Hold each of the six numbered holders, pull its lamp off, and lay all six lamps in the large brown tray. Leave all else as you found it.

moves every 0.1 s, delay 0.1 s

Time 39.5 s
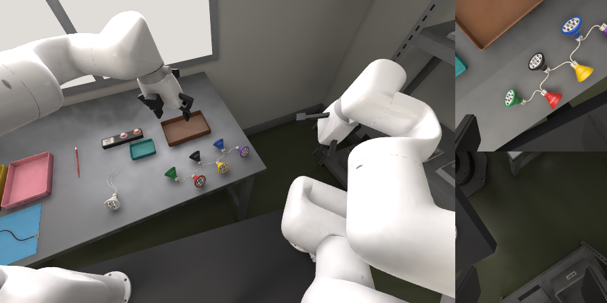C555 R572627350490598515517487598089e541576241 L456613363511599508598491481089e415549256

hold
R498501502499501500500 L503501500501499500500
R495502505498503501500 L507504499501497500500
R489504512495506502500 L517508499503493500500
R483505518492509503500 L526513499505489500500
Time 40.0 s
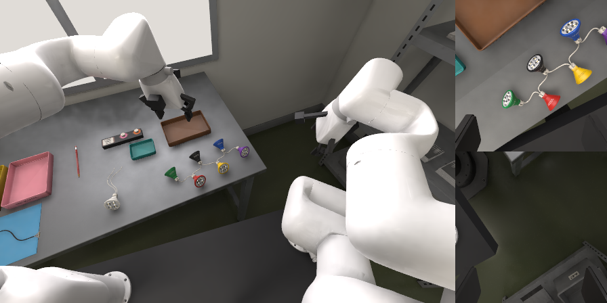C555 R570627351490599513520489597089e542575242 L458614362511599509598491484089e415549256

R478507524489512504500 L534516499507485500500
R476507526488514504460e507467541 L536518498507484500474
R474508527488514505460e508469544 L538518498508483500500
R474508527488514505460e510473544 L538519497508483500500
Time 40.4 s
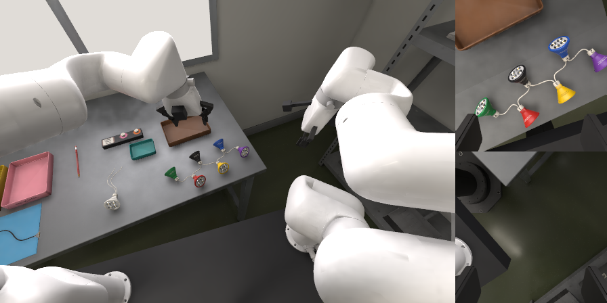C555 R561630360486599500536505593085e544563255 L470620362508598519600492503082e417549256

R474508527488514505460 L539518497509483500500
R474508528488514504468 L540519498509483499500
R474508527488514505500 L538520498508483500500
R474508527489514505500 L538519498508483500500
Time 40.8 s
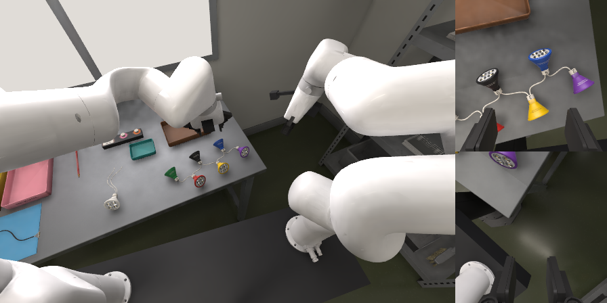C555 R551633371479597487552522582029e549553273 L485628362502595531596490525063e420550260

R475507527489514505500 L538518498508483500500
R474507527488514504500 L538518498508483499500
R474508528488514504500 L538518498508483500500
R474509527488514505500 L538519498508483500500
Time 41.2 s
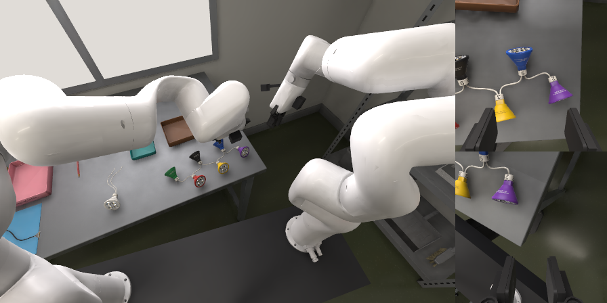C555 R542636380471593477564536568029e558548291 L498634361495592538589487543063e426553267

R473509524488514505500 L537520497508483500500
R471511522488515505500 L536523498509482500500
R471515514488514504500 L529526499508483500500
R474517504490513504500 L520528499507485500500
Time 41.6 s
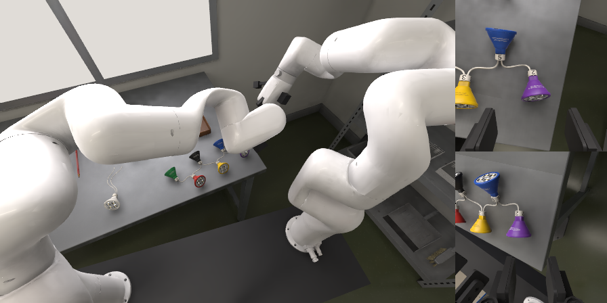C555 R529640390459585467573552544029e569549310 L515643361483587546575481563063e438560275

R479516497492510503500 L510524500506488500500
R487512494495507502500 L504520499504492501500
R493505496498504501500 L502509499503496500500
R498502497
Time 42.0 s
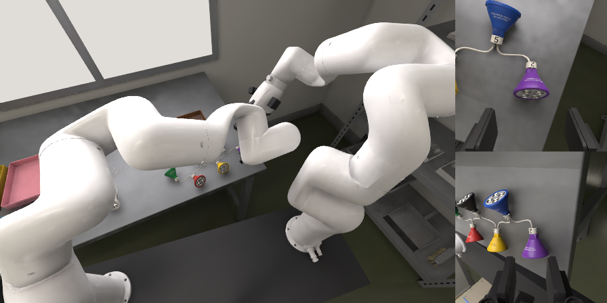C555 R522646389453581464576558529029e572551317 L519652361476584549565476572063e447566278

hold
L500501500
hold
L500502501
L498511505
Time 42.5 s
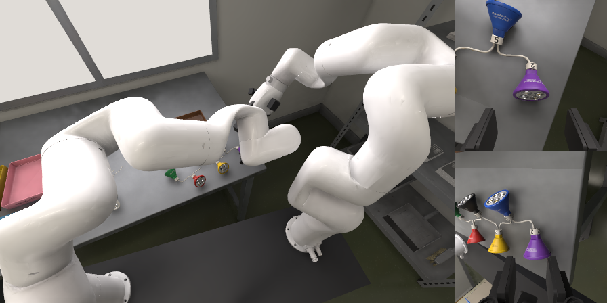C555 R522646389452580465576558529029e572551316 L519652361476583550564476573063e447567278

L496522510501500501500
L492530516
L492530518
L494523515
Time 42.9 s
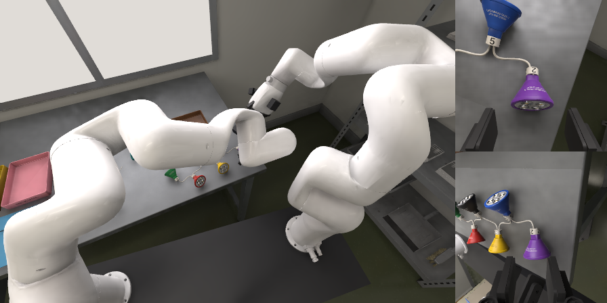C555 R522646389452580465576558529029e572551316 L517660364475583550565476573063e449569281

R499501500 L495516509500500500460
R496503498 L499507503500500500460
R492508495 L499501502501500500460
R486516490 L498499501503502500460
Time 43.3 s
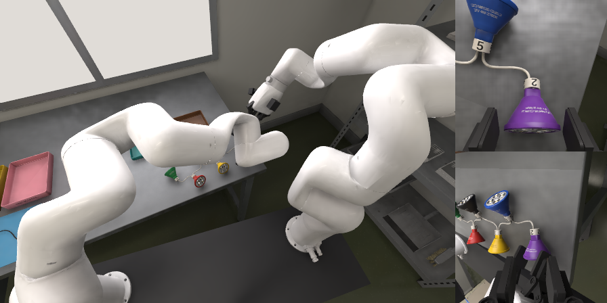C555 R521646389452580465576558529029e572551316 L515666368475583550565476572054e450573284

R482523486 L498496499505506499490
R482527486 L498493499507510499490
R485526489 L497491499509511498490
R491520493500500500500 L497493498508510499500
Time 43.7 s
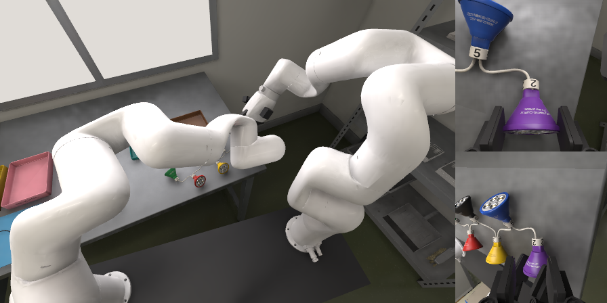C555 R515654384452580464576558529029e571552317 L514665369479580557569471566048e449570282

R494513495 L497495498506508499500
L499496500
R500502500
hold
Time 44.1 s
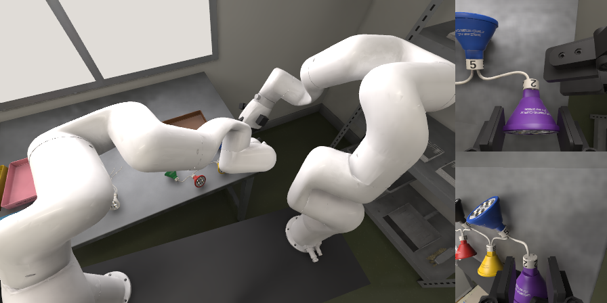C555 R513660382452580464576558529029e571553320 L514663368486575565575465556048e446566278

hold
R499500500
R497503498e504501502
R494507497
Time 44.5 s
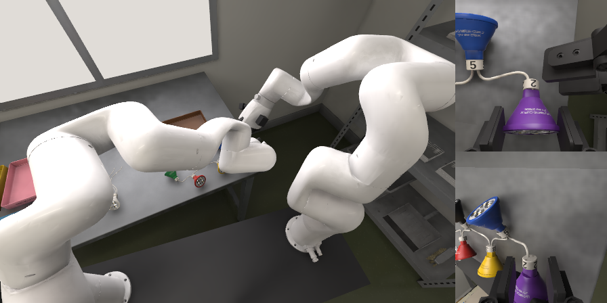C555 R513660382452580464576558529029e571553320 L514663368486575565575465556048e446566279

R492512494500499500500
R491513494 L499500500
R493512494
R495508497
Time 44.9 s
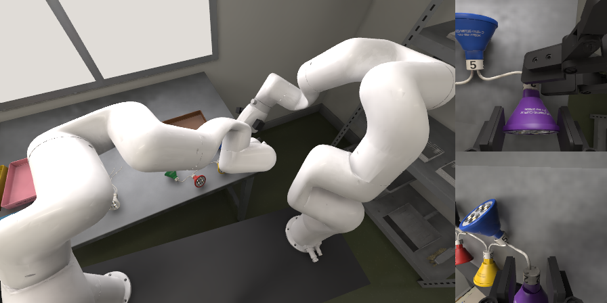C555 R510664380453580464576558530029e573554322 L514663368486575565575466556048e446566278

hold
hold
hold
R500500500500500500471
hold
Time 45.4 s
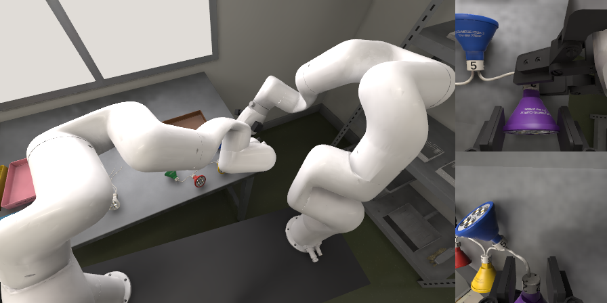C555 R508666379453580464576558530029e573554323 L513663368486575565575465556048e446566278

hold
hold
hold
R500500501 L502499497
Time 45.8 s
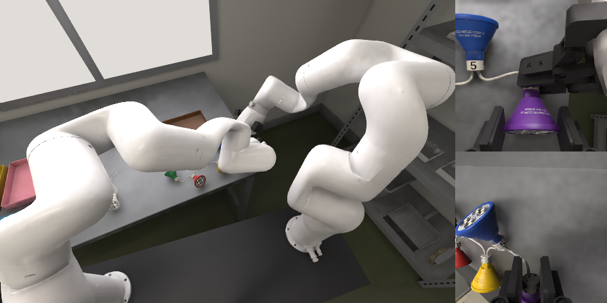C555 R508666379453580464576558530016e573554323 L513663368486575565575466556048e446566278

R500500502 L504498494
R499501503 L507497489
R499501506 L510495486
L512494484
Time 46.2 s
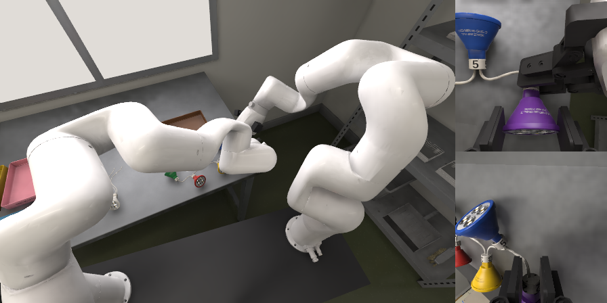C555 R508666379453580462576558530016e573554323 L513663367485575565575466557048e446566278

R499500508 L513494485
R499500502
hold
hold
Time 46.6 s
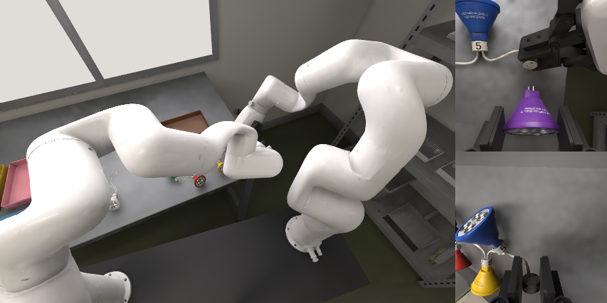C555 R508666381453580464576558530016e573555325 L516661363486575565575466556048e446565276

hold
hold
R500501500 L496492498
R500502500500500500510 L493484496
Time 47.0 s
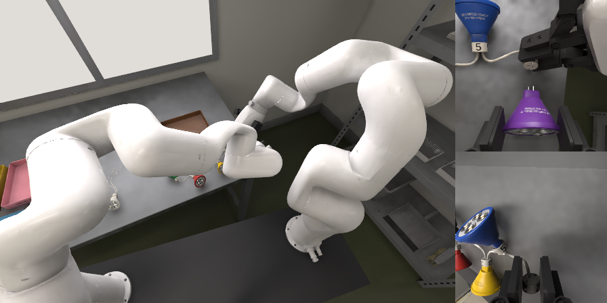C555 R508666381453580464576558530016e573555325 L517661363486575565575465556048e446565277

R500502499500500500509 L488473496498502499500
R500500500 L480471498496504500500
R503493502500500501500 L466470505495506500500
R506485505501499502500 L457472511494507500500
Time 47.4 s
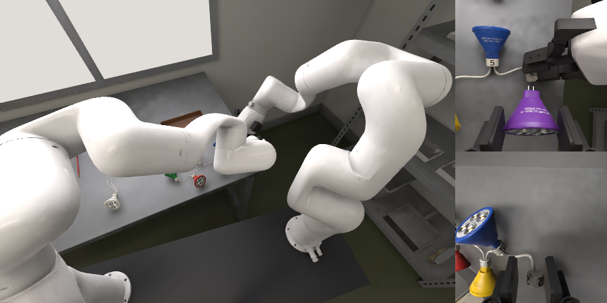C555 R508667381453580464576558530025e573555325 L512653361488576564577466555048e440560273

R510477508504496506500 L450483519493508500500
R511472508506492510504 L447491524492508500500
R515470509507490512500 L447499530492508500500
R519473509507490513500 L451500535493508500500
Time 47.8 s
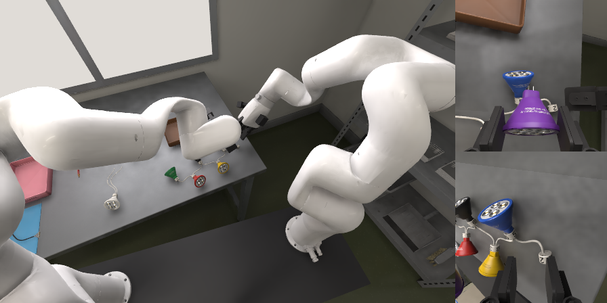C555 R512658383448578465568563538029e573553320 L492645368495582557583472549048e428553268

R521479507507491512500 L456500540493508499500
R522485506506492511500 L461501545493508499500
R517490504504494508500 L465502548494508499500
R513495504502496506500 L469505549494508500500
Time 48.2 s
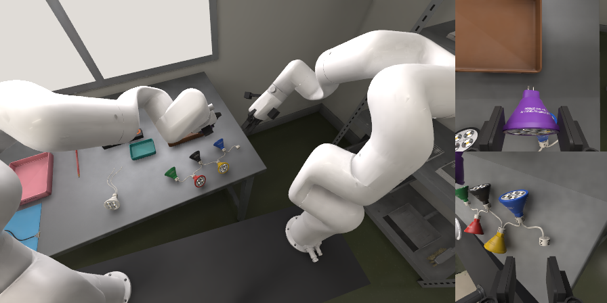C555 R519650386440572465552568551029e574552317 L475645384501587549587475542048e423554272

L475517541495507500500
L482528531496505500500
L490536516498503500500
L496535508
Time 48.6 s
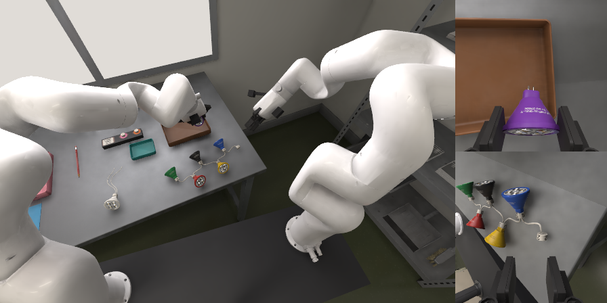C555 R522649387438570464549569553029e576552318 L465653399505591542591478536048e421560284

R500499499 L499529502
L500525499
L501516499500501500500
L501510499500501500510
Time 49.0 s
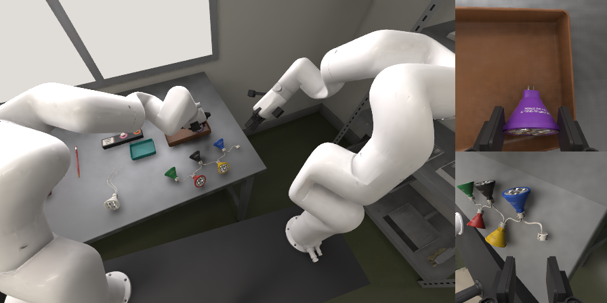C555 R522649387438570464549569553029e576552318 L464664400505590542591478536048e422564290

L500505500500500500508
hold
hold
hold
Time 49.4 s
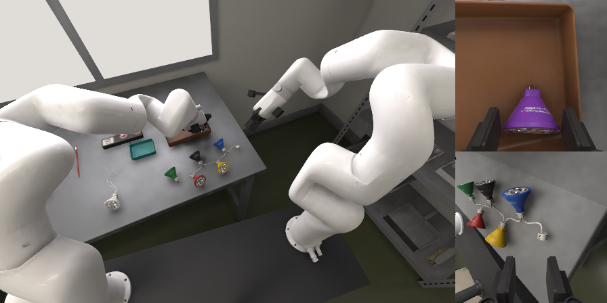C555 R522649387438570464549570553029e576552318 L464666400506591542591478535057e422565291

hold
L500493498
L500483495
L501467490501499500500
L504457483502497501507
R500500500 L515458474503493501500
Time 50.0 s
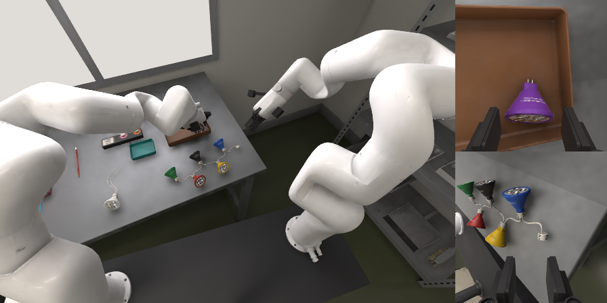C555 R522649387438570464549570553029e576552318 L464660398505590543591478536057e422562287

L527469466504491502500
R500500500500501500500 L536488461505489502500
R500500499500502500500 L540500462506489503500
R500500498500505500500 L539513464505489503500
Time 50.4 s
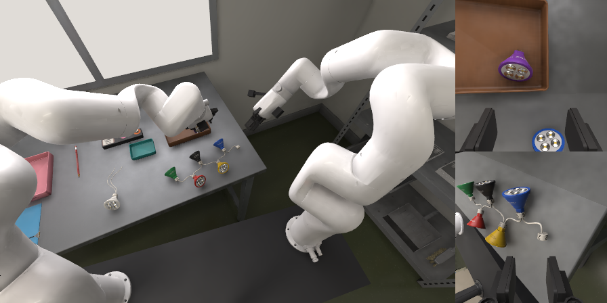C555 R522649387438570464549570553029e576552318 L473647386499588548587477544063e424555275

R501500497500506500500 L536518468505491502500
R501500497500505500500 L525518477504493501500
R501500499500504500500 L516513487502495501500
R500501499 L507507494501497501500
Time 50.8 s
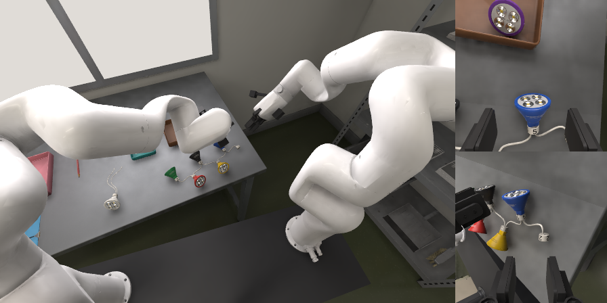C555 R522649386436570468552570549029e574551315 L487653374491584553581476553063e430556273

hold
hold
hold
hold
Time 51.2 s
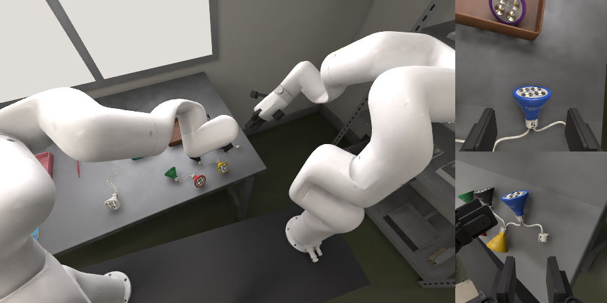C555 R522649386435570470553570548029e573551314 L489655373489584554580476555063e432557273

L500508506
L498518512
L496528517499500500500
L495528518
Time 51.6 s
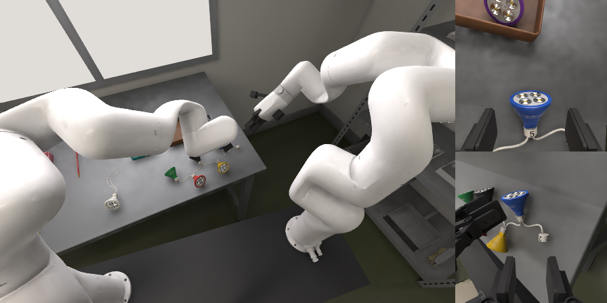C555 R522649386436570470553570548029e573551314 L489659375488584553580476555063e433558275

R501500500 L498522515500501499500
L497516510
L499507505
hold
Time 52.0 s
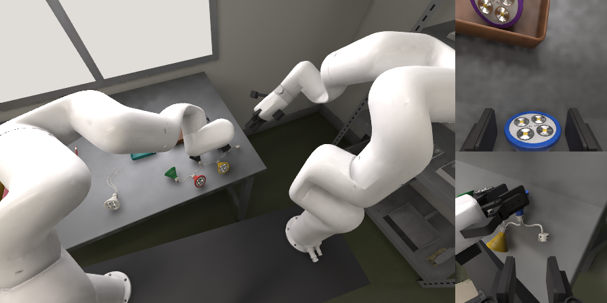C555 R522649386436570470553570548029e573551314 L487667380489584553580476554063e436563281

hold
L500500500500500500460
L501499499500500500460
L501499500500500500460
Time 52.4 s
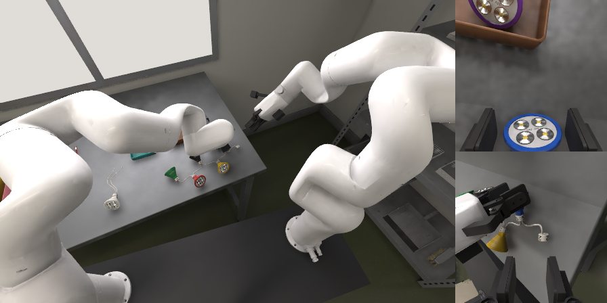C555 R522649386436570470553570548029e573551314 L487667381489584553580476554060e436563282

L501500500500500500460
L500500500500500500490
L500500500500500500490
R499500499 L500500500500500499490
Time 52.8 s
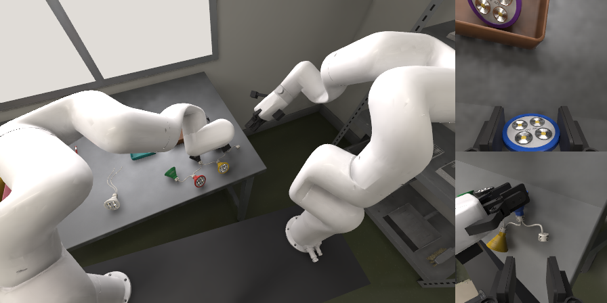C555 R522649386435570470553570548029e573551314 L488667381489584553580476554048e436563282

R494501496 L500500500499500496500
R487503490 L500499500498501493500
R474508481 L500498500497502488500
R466512476 L501497501497502484500
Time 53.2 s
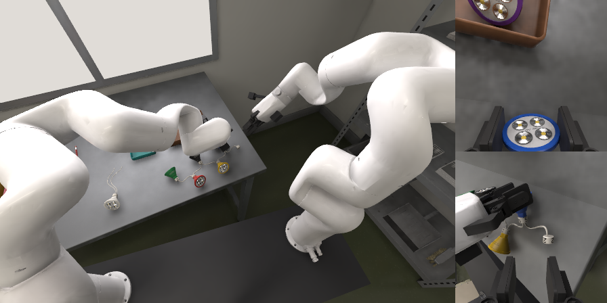C555 R519650383436570469553570548029e572550313 L488667381495585552579472554048e435562282

R463519474 L500497501497502482500
R467523478 L500497501496502482500
R477523485500501500500 L501497501497502485500
R486517492 L500497501498502489500
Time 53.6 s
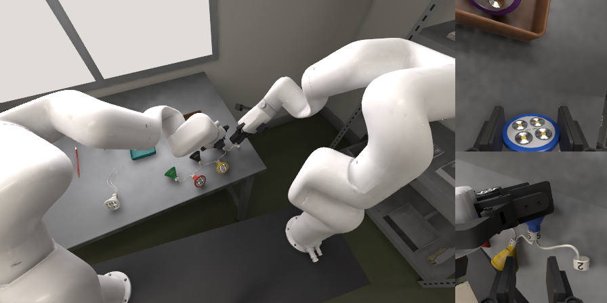C555 R507656375436570469553570548029e568550311 L488666381513586549573458554048e429561284

R494509498 L501498500499501493500
hold
hold
hold
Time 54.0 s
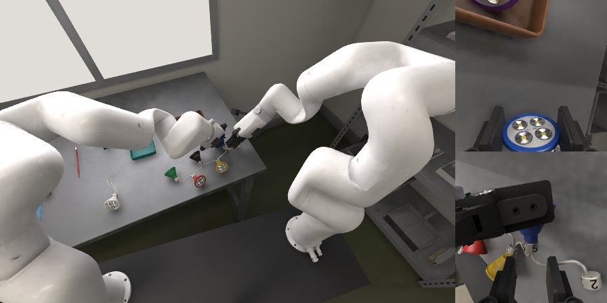C555 R503661372435570470553570548029e569550313 L488665381523585547569452554048e425561285

L499500501
hold
hold
hold
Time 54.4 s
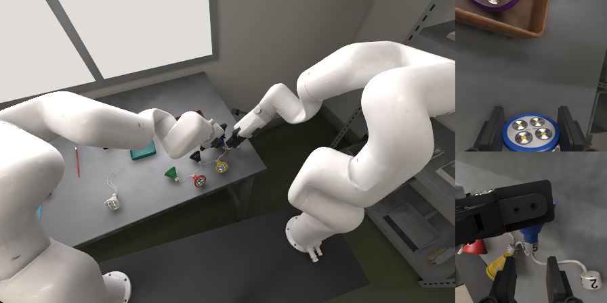C555 R503660372435570470553570548029e569550313 L488665381523585547569452554048e425561285

hold
R497503498
R494506496
R490510494500499500500
R489511495
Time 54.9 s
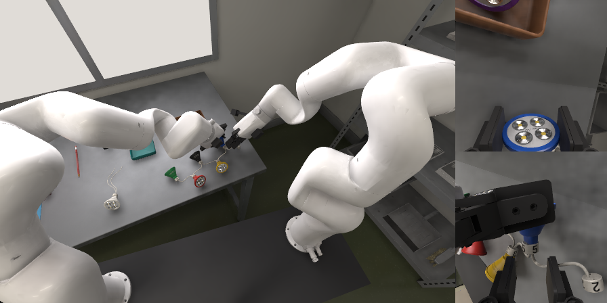C555 R502662372435570470553570548029e569550314 L488665381523585547569452554048e425561285

R491510495
R494507497
hold
R499502499
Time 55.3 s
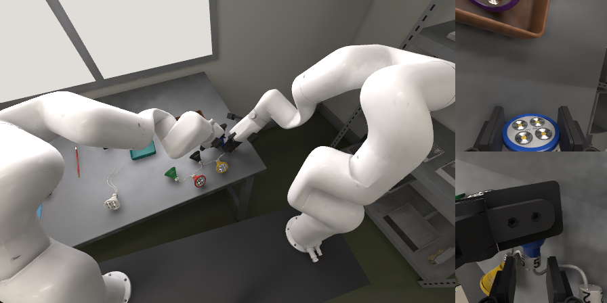C555 R499665370436570469553570549029e570551317 L488665381523585547569452554048e425561285

hold
R500500500500500500471
hold
hold
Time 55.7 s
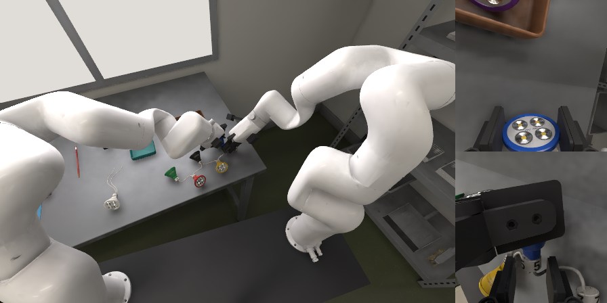C555 R498666370436570469553570549029e570552317 L488665381523585547569452554048e425561285

hold
hold
hold
L499500501
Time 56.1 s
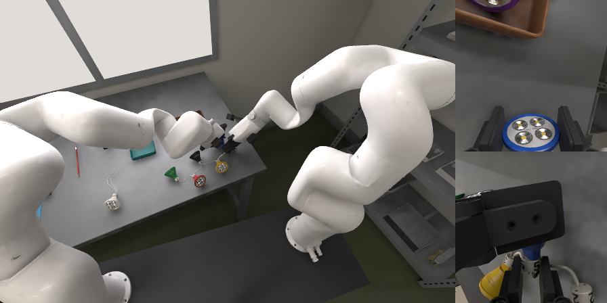C555 R498665370436570469553570549015e570552317 L488665381523585547569452554048e425561285

R501500499 L497500504
R502500498 L494500508
R502501496 L490499512
R503501495 L486499514
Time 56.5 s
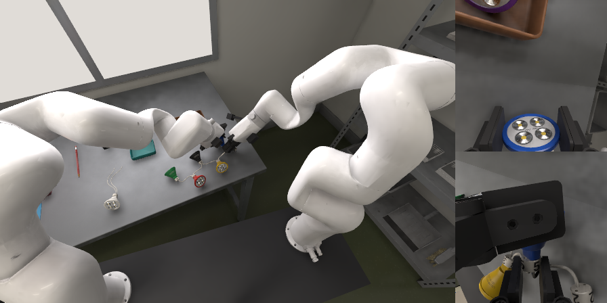C555 R498665370435570470553570549015e570551317 L488665382524585546569451553048e424561286

L485500514
R503502494 L488500511
hold
L502499500
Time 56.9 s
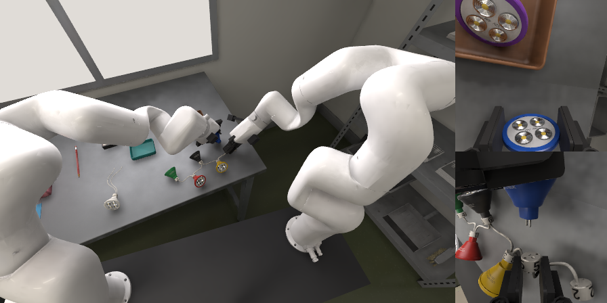C555 R499666369435570470553570549015e569551316 L483665386523585547569451554048e422562287

hold
hold
L502500498500501500500
hold
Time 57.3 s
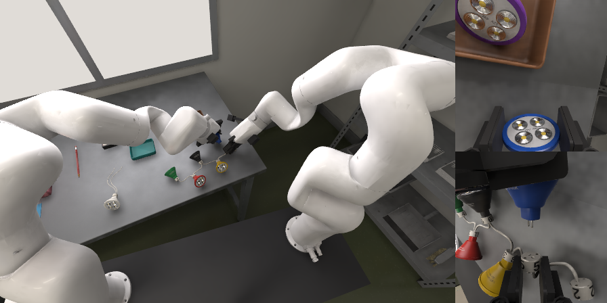C555 R499666369436570469553570549015e569551316 L484665386523585547569452554048e422562287

L498496501500500501500
R500502500 L498490502500499502500
R500503500500500500510 L497476505501499504500
R500503500 L493462509502498507500
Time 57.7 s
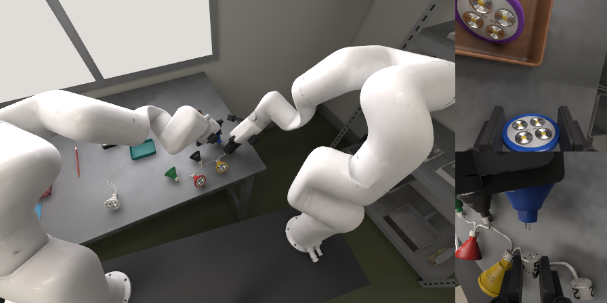C555 R499666369436570469553570549015e569551316 L484663386522585547570452554048e422562287

R502498501 L486457517502498510500
R506490503500500499500 L478463528502497511500
R511481506498503496500 L468477538501497511500
R513475507495506492500 L462489544502497511500
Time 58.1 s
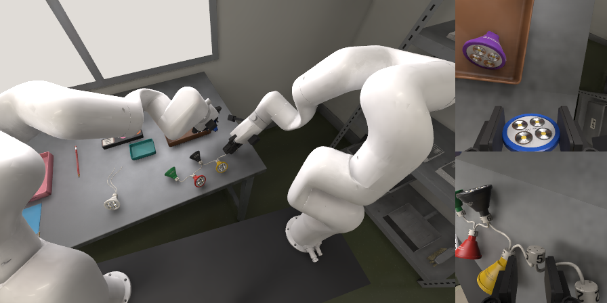C555 R500665369436570469553570549026e569551315 L479649392511586550574459554048e421559282

R515471509492509490503 L462498545502497511500
R516470511491510488500 L463503546503497511500
R515472512491509488500 L467510542503497511500e502520525
R512475512492508489500 L474522532503497510500
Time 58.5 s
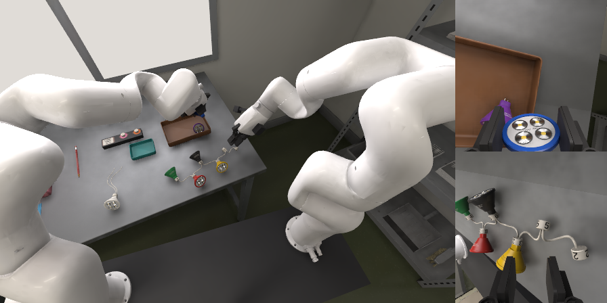C555 R505656372441575470564566539029e564549305 L466646407498586551576468556048e422564290

R510481512493507491500 L483534521502498508500
R507486510495505494500 L492537510
R502493505497502497500 L498531504
L501527500
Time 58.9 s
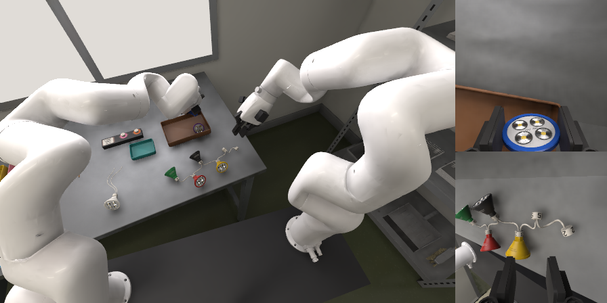C555 R510647377448580469577559525029e564549304 L456656419486584553578476558048e424572298

L501521499
L500514499
L500506500500500500510
L501503500500500500508
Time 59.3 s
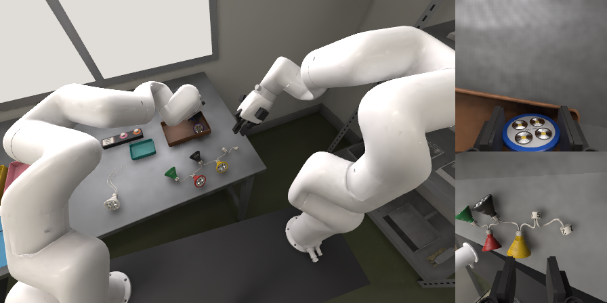C555 R510646378449580469578558523029e564549304 L455665419486583553578476558048e425575300

L500502500
hold
hold
hold
